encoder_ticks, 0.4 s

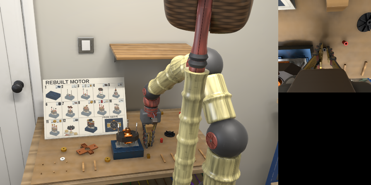R joints 2 1 29 99 0 51 10, 534 -19 29, 0 0 -100, -21 -98 0, 12. Torso joints 27. Base. Camera -439 520 766, 83 -40 -39, -42 -91 5
2074,2061,2377,3170,2048,2630,2157,12,27,0,0,2048

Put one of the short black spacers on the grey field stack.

2072,2054,2367,3166,2047,2651,2159,4,27,0,0,2048
